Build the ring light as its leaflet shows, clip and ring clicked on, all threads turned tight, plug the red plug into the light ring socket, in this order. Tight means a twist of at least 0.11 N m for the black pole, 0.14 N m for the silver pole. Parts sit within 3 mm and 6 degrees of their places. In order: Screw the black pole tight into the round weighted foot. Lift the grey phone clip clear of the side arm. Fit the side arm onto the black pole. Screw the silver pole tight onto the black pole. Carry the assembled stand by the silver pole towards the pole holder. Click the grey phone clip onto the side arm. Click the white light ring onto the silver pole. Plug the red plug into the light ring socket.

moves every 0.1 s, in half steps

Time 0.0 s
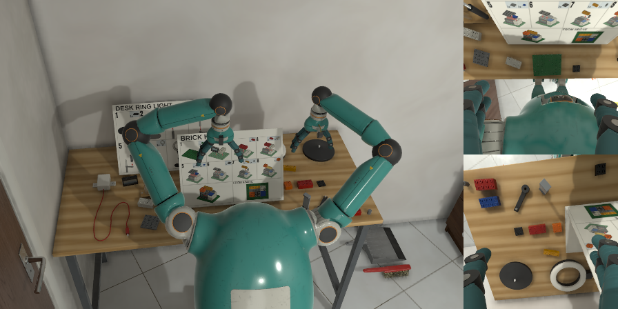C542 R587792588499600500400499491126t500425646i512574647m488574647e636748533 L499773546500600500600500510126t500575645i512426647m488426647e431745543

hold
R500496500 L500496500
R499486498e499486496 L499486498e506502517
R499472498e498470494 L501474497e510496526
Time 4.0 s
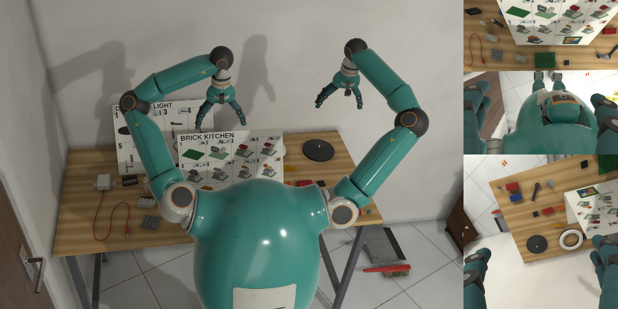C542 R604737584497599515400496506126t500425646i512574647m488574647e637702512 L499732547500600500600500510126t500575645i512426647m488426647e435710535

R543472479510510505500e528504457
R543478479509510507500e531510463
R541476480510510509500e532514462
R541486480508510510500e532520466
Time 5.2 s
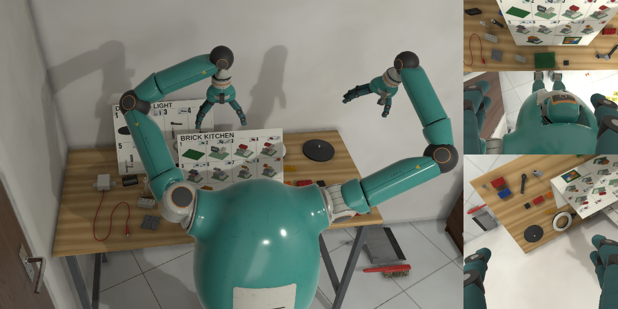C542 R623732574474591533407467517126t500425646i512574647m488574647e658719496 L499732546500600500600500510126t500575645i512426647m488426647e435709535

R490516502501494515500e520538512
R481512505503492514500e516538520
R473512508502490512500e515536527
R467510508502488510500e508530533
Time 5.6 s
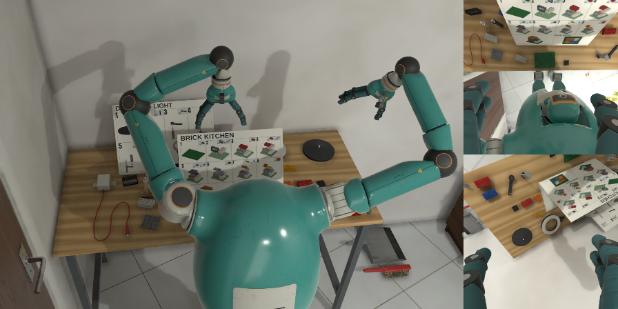C542 R619735576462587532410457510126t500425646i512574647m488574647e662728500 L499732546500600500600500510126t500575645i512426647m488426647e435709535

R461508509501486508500e504528539
R452504510500484506500e501524540
R446506510500482504500e496518545
R439518515499480503500e492520552
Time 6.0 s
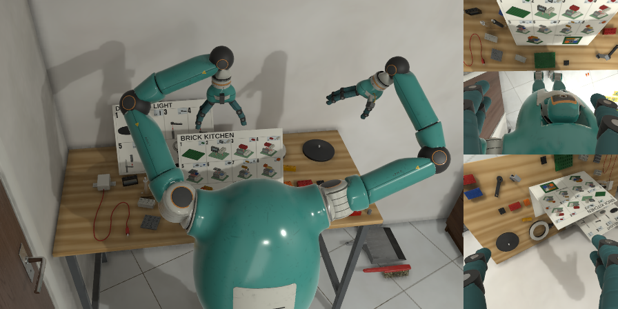C542 R608736577455585527411454499126t500425646i512574647m488574647e662733509 L499732546500600500600500510126t500575645i512426647m488426647e435710535

R434540523497476497500e486518563
R429556527495472491500e478516571
R424562525493470488500e472508571
R424558519494470485500e468502566
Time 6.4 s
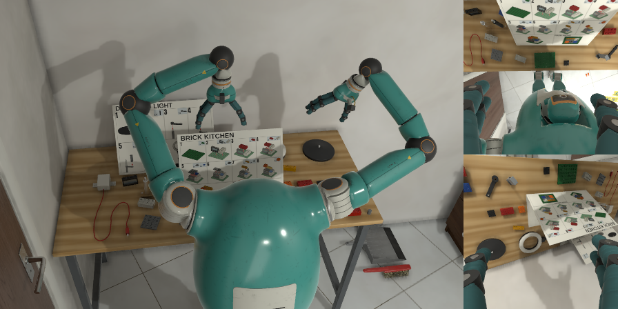C542 R594747582456589515410458484126t500425646i512574647m488574647e658736524 L499732546500600500600500510126t500575645i512426647m488426647e435709535

R423554512494470483500e462496564
R427546505497470482500e460488556
R431546499499472481500e458488553
R438542496499474481500e459490548
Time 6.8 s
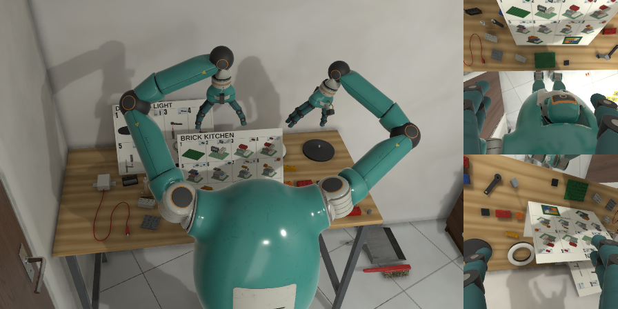C542 R576760583469595502412472462126t500425646i512574647m488574647e649734538 L499732546500600500600500510126t500575645i512426647m488426647e435709535

R444538494499476481500e458484542
R450534493501478480500e458478535
R456530491502478482500e458478531
R462526491502480482500e463480525
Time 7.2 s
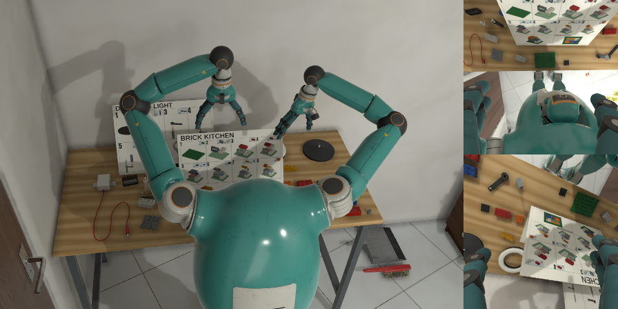C542 R566767581483598498416484447126t500425646i512574647m488574647e639730546 L499732546500600500600500510126t500575645i512426647m488426647e435709535

R469524491502482484500e465480520
R476520492502484484500e468480517
R481518495503488486500e471482513
R484516493502490489500e476486511
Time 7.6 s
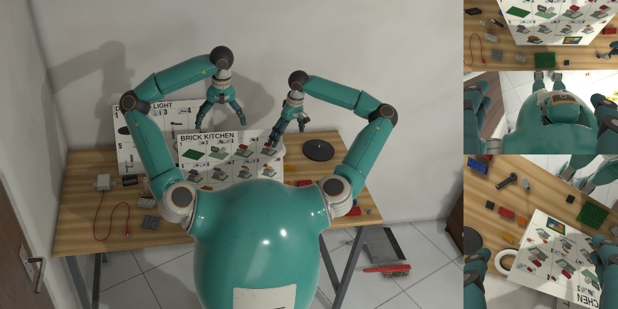C542 R560772579494600499422495438126t500425646i512574647m488574647e632726550 L499732546500600500600500510126t500575645i512426647m488426647e435709535

R487510494503492490500e479486508
R492510497501492491500e483490506
R495504498502494495500
R497504499501498497500
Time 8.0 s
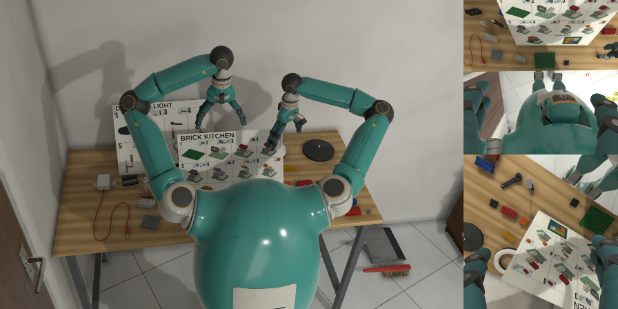C542 R559773579500600500425500434126t500425646i512574647m488574647e628723551 L499732546500600500600500510126t500575645i512426647m488426647e435709535

hold
R500500500
hold
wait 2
L504500500497498497500
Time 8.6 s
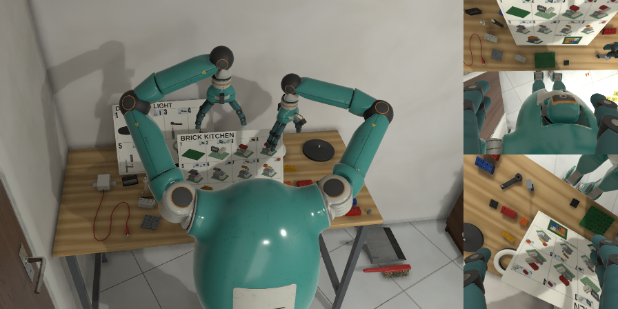C542 R559774578500600500425500434126t500425646i512574647m488574647e628724552 L499732546500600500600500510126t500575645i512426647m488426647e435709535

L510504498493496492500e495500498
L516506498490492485500e488496490
L523506500485488478500e479492480
L530502501482482470500e475490473
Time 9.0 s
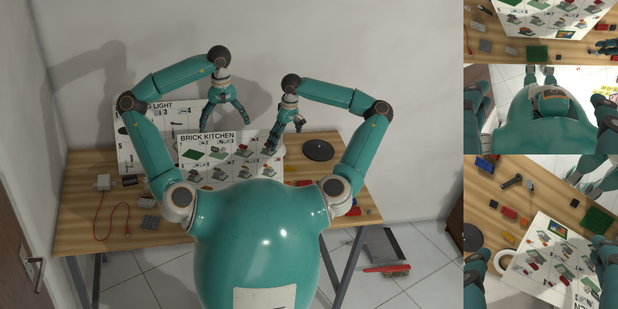C542 R559774579500600500425500434126t500425646i512574647m488574647e628724552 L503733546512599492598490516126t500575645i512426647m488426647e432709533

L535498508480476465500e472492472
L537490518477470457500e466494468
L536480531477464451500e460498464
L529468547479458446500e461496459
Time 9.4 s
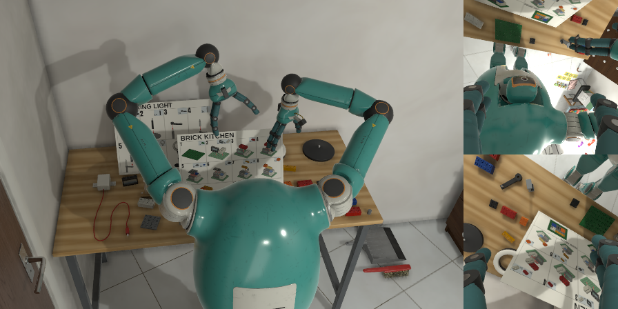C542 R559774579500600500425500434126t500425646i512574647m488574647e628724552 L512730550545588483584465541126t500575645i512426647m488426647e426707526

L518458564480452443500e462496457
L504450582484446442500e460502458
L485444596487442443500e461502455
L466448605487442445500e463508461
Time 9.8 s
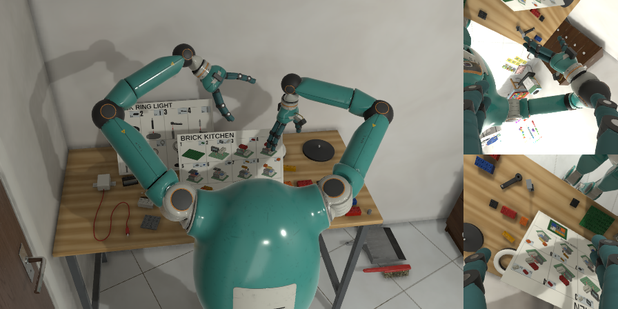C542 R559774578500600500425500434126t500425646i512574647m488574647e628724552 L513719568581559500541444572126t500575645i512426647m488426647e418707517

L448448604491444450500e466508462
L435456598492446456500e469508465
L432466584495452464500e473508470
L436474568496462472500e480508476
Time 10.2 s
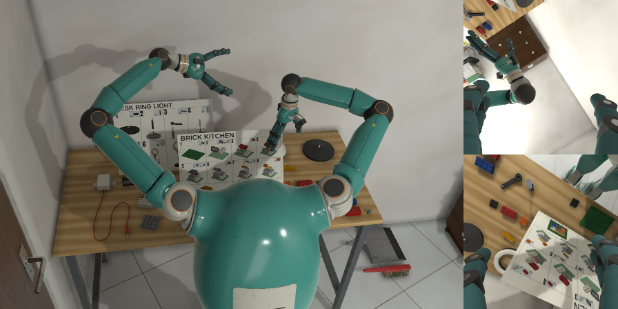C542 R559774579500600500425500434126t500425646i512574647m488574647e628723552 L500708589590530532490443582126t500575645i512426647m488426647e411709509

L447486551496472478500e485506482
L465492531497482486500e491506488
L485496512500490494500e497502493
L497498503
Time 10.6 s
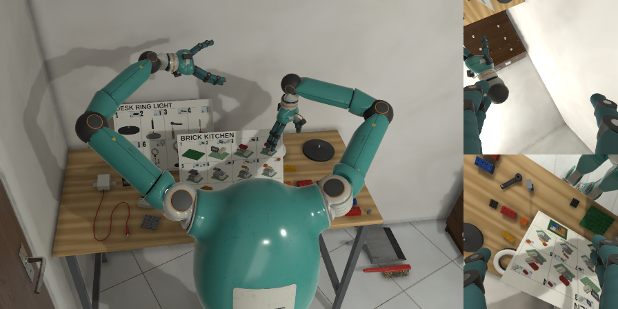C542 R559774579500600500425500434126t500425646i512574647m488574647e628724552 L492706597587520545471447580126t500575645i512426647m488426647e409710506

hold
hold
hold
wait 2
L503498501499500498500
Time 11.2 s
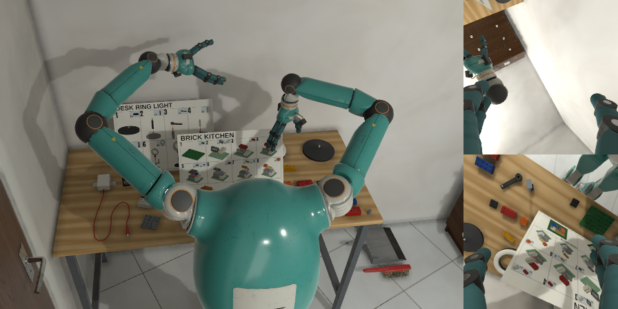C542 R559774579500600500425500434126t500425646i512574647m488574647e628723552 L492706597587520545471447580126t500575645i512426647m488426647e409710506

L505492502498500494500
L510486503498498490500
L515480505496494484500
L516474509494492479500e505492502
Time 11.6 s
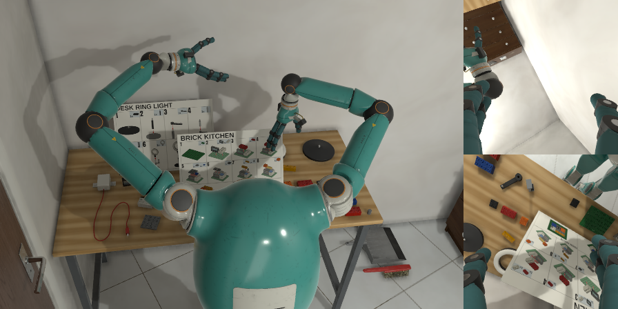C542 R559774579500600500425500434126t500425646i512574647m488574647e628723552 L493703598587516546467450580126t500575645i512426647m488426647e409710507

L517468511493492475500e505492502
L518466512489490472500e504494505
L514474520483486468500e503498507
L511472524481482467500e505496507
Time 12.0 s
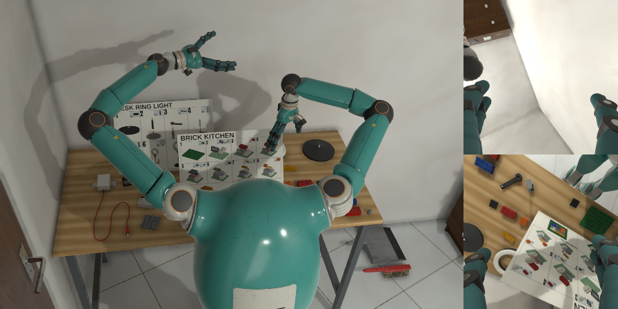C542 R559774579500600500425500434126t500425646i512574647m488574647e628723551 L497696601586502552453464580126t500575645i512426647m488426647e411708508

L508478527478480466500e505494507
L505488530472478466500e507494508
L500504534466474468500e510496509
L500522534461474470500
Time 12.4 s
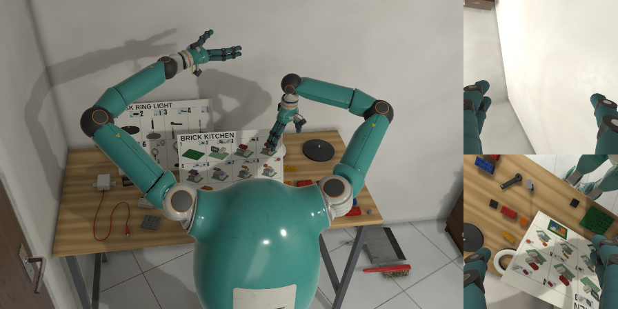C542 R559774578500600500425500434126t500425646i512574647m488574647e628723551 L498693609573492567432499574126t500575645i512426647m488426647e413707509

L497540531456472474500e510494509
L495558526451470478500
L495580519444470483500e511494511
L491592510441468486500e511494511
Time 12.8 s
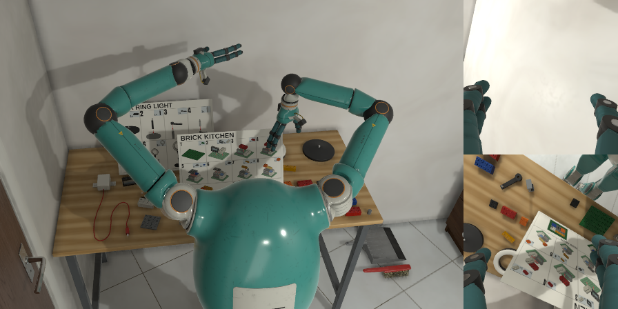C542 R559774579500600500425500434126t500425646i512574647m488574647e628724552 L497704615559505581422532554126t500575645i512426647m488426647e415706512

L479620506433464492500e513496517
L467634498428462498500
L464634479431464503500
L465626460432466507500
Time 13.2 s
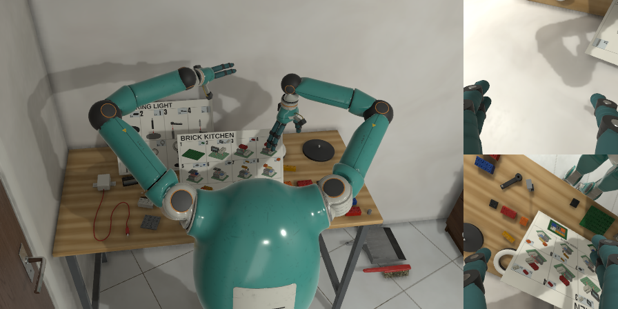C542 R559774579500600500425500434126t500425646i512574647m488574647e628724552 L490734614535550579416554504126t500575645i512426647m488426647e418705515

L470620443431470509500
L473606429433474511500e514502520
L475592419439478513500e509506518
L478576416441482514500e509506518
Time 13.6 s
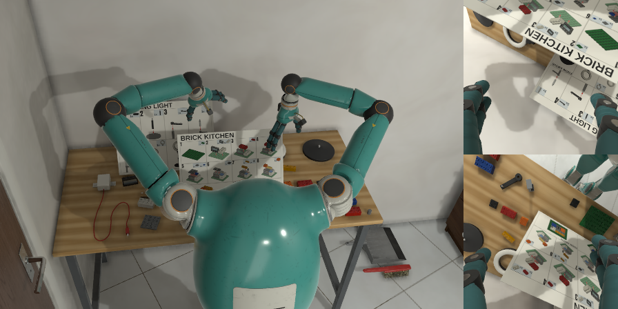C542 R559774579500600500425500434126t500425646i512574647m488574647e628724552 L484759598517585551416539462126t500575645i512426647m488426647e420706518

L483558417446486515500
L484544420452490514500
L485532428459492511500
L490522440465494509500
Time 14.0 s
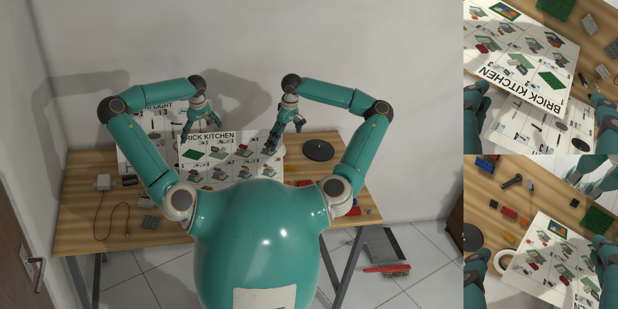C542 R559774579500600500425500434126t500425646i512574647m488574647e628724552 L480770580505598518417514445126t500575645i512426647m488426647e422706521

L492514452471496509500
L495508464479498506500
L496504478489498504500
L498502490494500502500
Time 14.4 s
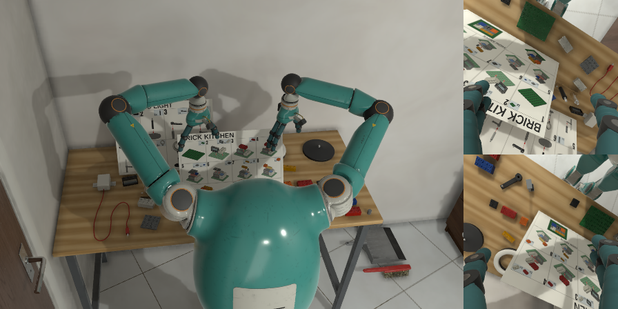C542 R559774579500600500425500434126t500425646i512574647m488574647e628724552 L479773571500600502418501442126t500575645i512426647m488426647e423706522

hold
hold
L497500499t500499500i500501500m500501500
L488500479500498500500t500491500i500509500m500509500
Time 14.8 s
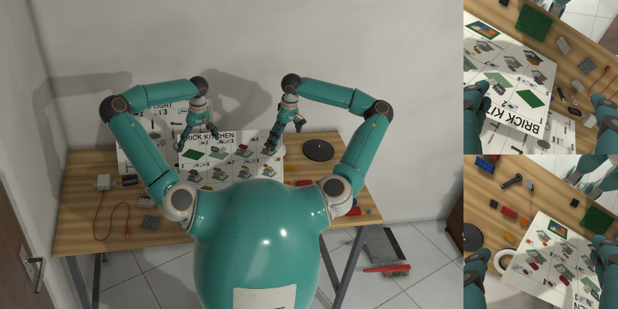C542 R559774579500600500425500434126t500425646i512574647m488574647e628724552 L479773570500600500418500443126t500575646i512426647m488426647e423706522

L474500454500496500500t500488500i500512500m500512500
L457498427502494499500t500489500i500511500m500511500
L440498412500490500500t500492500i500511500m500511500
L418498427500488500500t500493500i500511500m500511500
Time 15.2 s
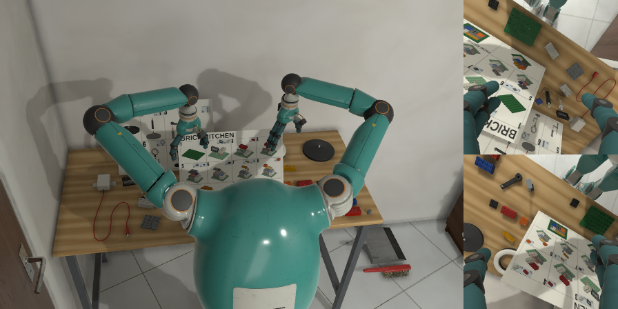C542 R559774579500600500425500434126t500425646i512574647m488574647e628724552 L470773555500600501421501439105t500562646i512440647m488440647e412709509

L400500457500488500500t500494500i500511500m500511500
L392506497498486501500t500494500i500511500m500511500e453540433
L393516528498486501500t500494500i500511500m500511500e472532460
L415538552498486501500t500493500i500511500m500511500
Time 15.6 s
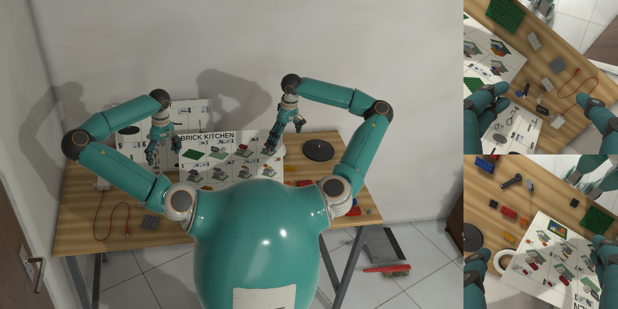C542 R559774578500600500425500434126t500425646i512574647m488574647e628724552 L447774553501600501428502431084t500555646i512453647m488453647e400717494

L442562565498486501500t500492500i500511500m500511500
L468584572500486500500t500491500i500512500m500512500
L492594574500488500500t500491500i500512500m500512500
L504598571501488502500t500491500i500510500m500510500e528508579
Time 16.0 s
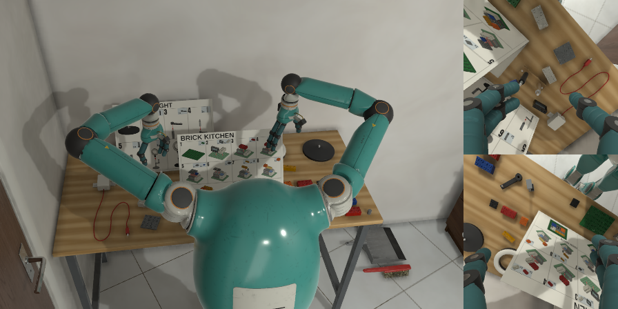C542 R559774578500600500425500434126t500425646i512574647m488574647e628724552 L439791567501600500435501424061t500545646i512466647m488466647e402721504

L509600569503488501500t500491500i500506500m500506500e530514578
L512604564502490499500t500489500i500504500m500504500e529526577
L511602556502492499500i500501500m500501500e527534571
L508580533t500491498i500508498m500508498e518530547
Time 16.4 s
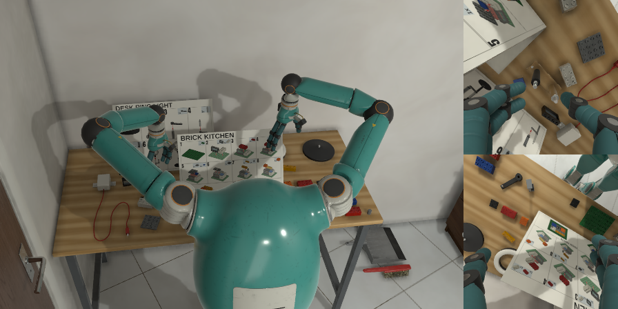C542 R559774579500600500425500434126t500425646i512574647m488574647e628724552 L440813581500600500441500419044t500533646i512473647m488473647e408726521

L504554511t500496500i500501500m500501500e507522523
L503524503t500491498i500506499m500506499e503508507
Lt500499500i500497500m500497500
Li500497500m500497500
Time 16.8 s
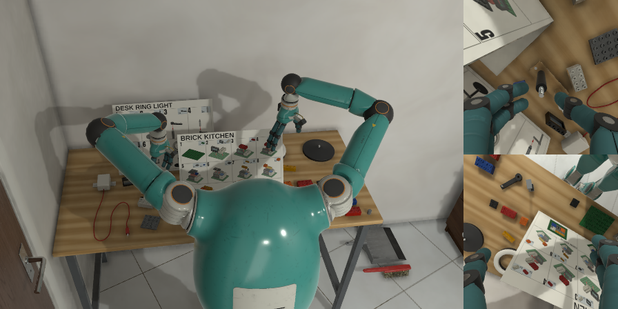C542 R559773578500600500425500434126t500425646i512574647m488574647e628724552 L440820582500600501442501419032t500526645i512477646m488477646e409728524

hold
hold
hold
L499512498t500496500i500504500m500504500
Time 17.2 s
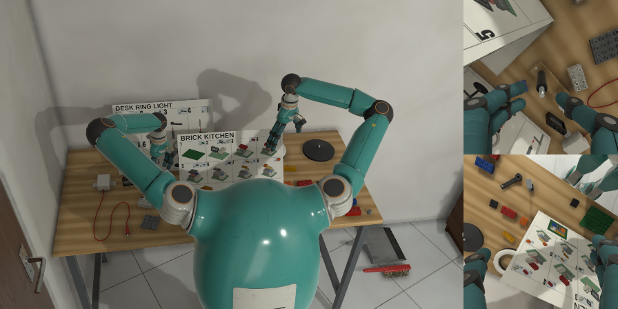C542 R559774579500600500425500434126t500425646i512574647m488574647e628724552 L440820582500600501442501419038t500528645i512473646m488473646e409728524

L497526497499500498500
L497536497i500504500m500504500
L497536497t500498500
L499532498t500489497i500508498m500508498
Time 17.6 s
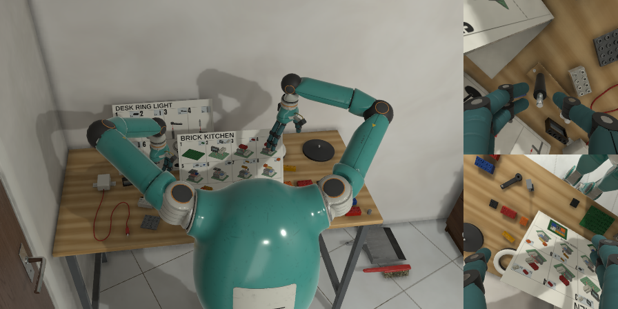C542 R559774579500600500425500434126t500425646i512574647m488574647e628724552 L440827582501600500442501419030t500524645i512477646m488477646e409732525

L499526498t500497499i500503499m500503499
L500518500t500489497i500509498m500509498
L500512500t500505502i500497501m500497501
L500506500
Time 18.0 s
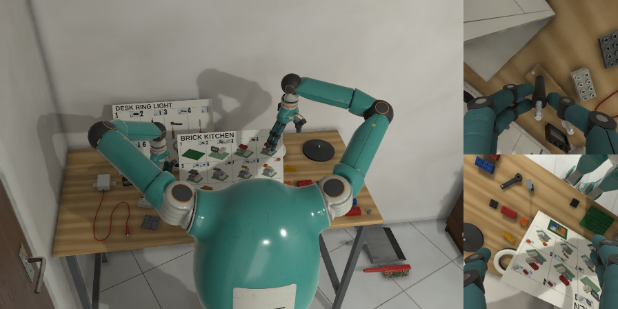C542 R559774579500600500425500434126t500425646i512574647m488574647e628724552 L440831582501600500442501419016t500516643i512483645m488483645e409734526

hold
Lt500497501i500502501m500502501
Lt500496501
Lt500495500
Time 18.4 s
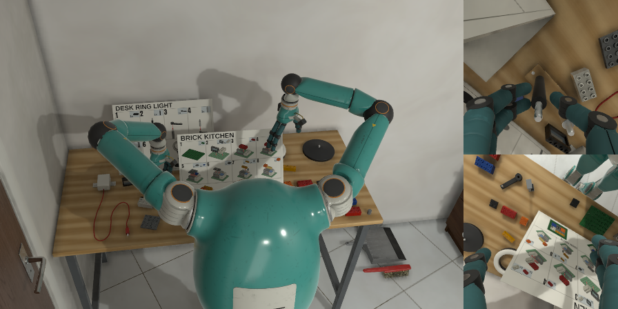C542 R559774579500600500425500434126t500425646i512574647m488574647e628724552 L440831582501600501442501419023t500520646i512480646m488480646e409734526

Lt500495500i500505500m500505500
Lt500494500i500505500m500505500
Li500505500m500505500
Lt500499500i500505500m500501500
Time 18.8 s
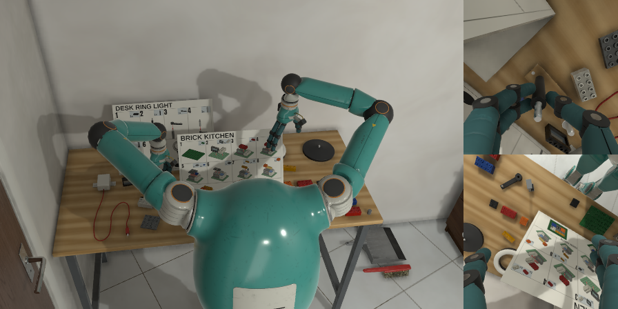C542 R559774579500600500425500434126t500425646i512574647m488574647e628724552 L440831582501600501442501419012t500514646i512486647m488485647e409734526

Li500505500
Li500505500
Lt500494498i500503499m500505499
Lt500484493i500509496m500512496
Lt500479490i500513494m500516494
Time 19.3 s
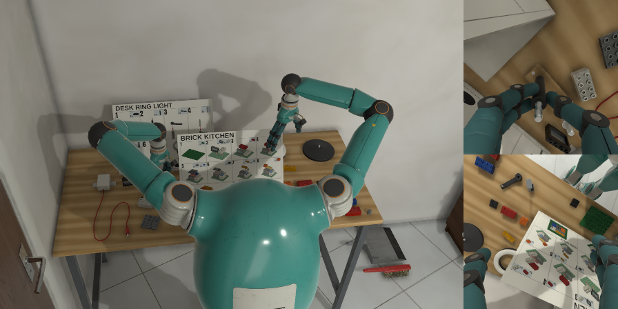C542 R559774579500600500425500434126t500425646i512574647m488574647e628724552 L440831582501600501442501419008t500513646i512490647m488486647e409734526

Li500513494
Lt500481491i500513494m500517493
hold
Lt500481490m500518492
Lt500480490i500514493
Lm500519492
hold
L500496500t500479489i500514493
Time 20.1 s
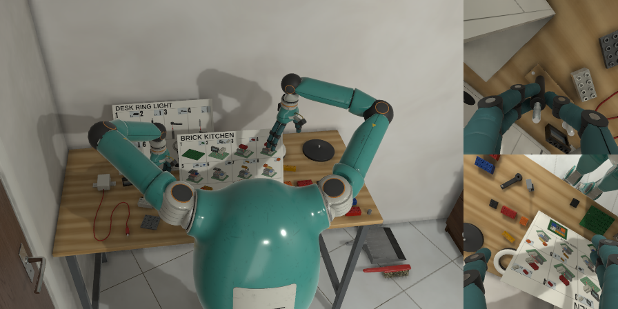C542 R559774579500600500425500434126t500425646i512574647m488574647e628724552 L440831582501600501442501419006t500512645i512491646m488486647e409734526

L500492500i500515493m500520491
L500486500t500478489
L500480500t500478488
L500474500t500477488i500516493m500521491e500486494
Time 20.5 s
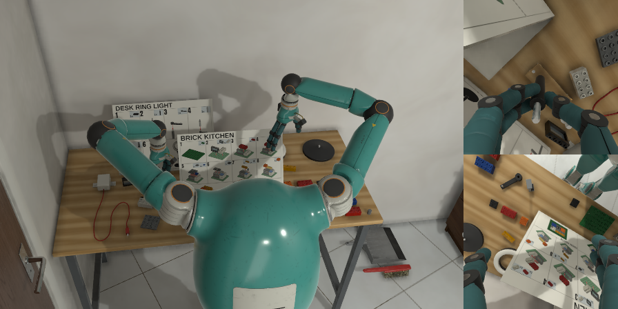C542 R559774579500600500425500434126t500425646i512574647m488574647e628724552 L440828582501600501442501419006t500512645i512491646m488486647e409733525

L500474500t500475487i500517492m500522490e502482493
L498484501
Lm500523489
L500500500
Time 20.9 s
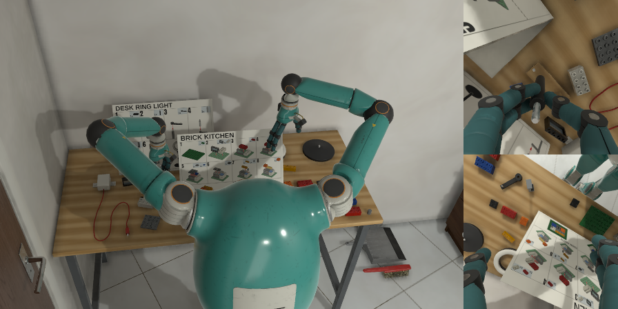C542 R559774579500600500425500434126t500425646i512574647m488574647e628724552 L440825582501600500442501419005t500511645i512491646m488486647e409730524

hold
hold
hold
L500474500
L502444499
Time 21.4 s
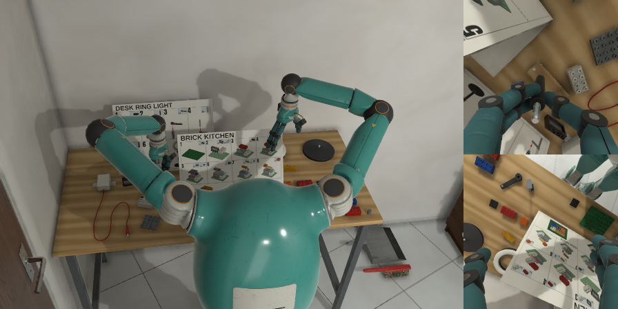C542 R559774579500600500425500434126t500425646i512574647m488574647e628724552 L440821582501600501442501419005t500511645i512492646m488486647e409730524

L506414498
L506392493
L506382493e501456470
L508382493e505458474
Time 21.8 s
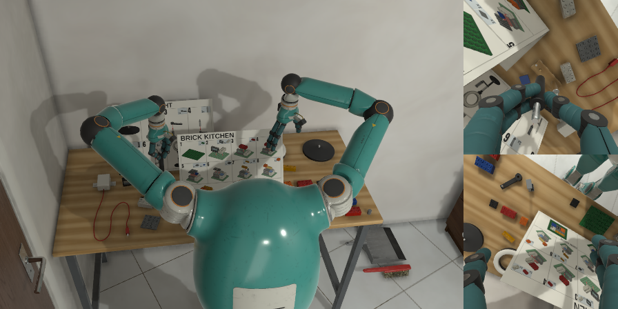C542 R559774578500600500425500434126t500425646i512574647m488574647e628724552 L441797581502600501442502419005t500511645i512492646m488486647e408722517

L515384490499500503500e507464480
L525388482e508462477
L545406466e512462480
L565428451
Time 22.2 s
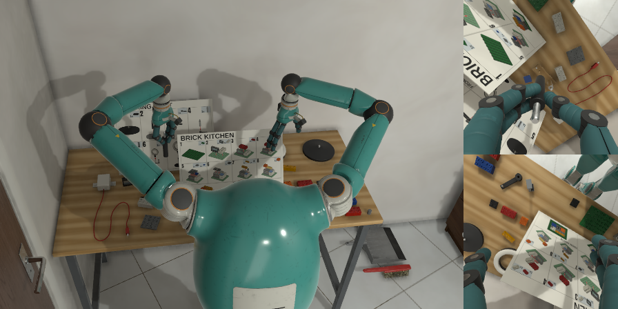C542 R559774579500600500425500434126t500425646i512574647m488574647e628724552 L449775575501600501442501419005t500511645i512492646m488486647e409714512

L580460439
L584488435
L568500448
L542502469t500477487i500513493m500525488
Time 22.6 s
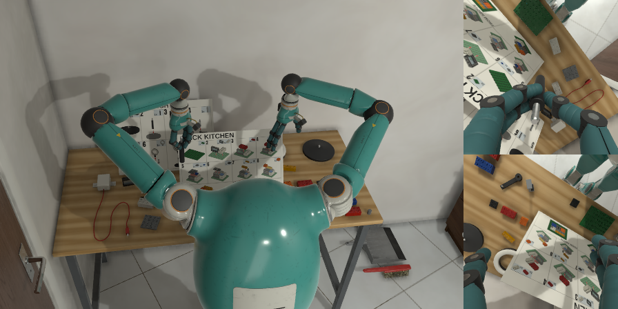C542 R559774579500600500425500434126t500425646i512574647m488574647e628724552 L465772563500600501442501419004t500511645i512494645m488485647e412709511

L520500486
hold
L500500500
hold
hold
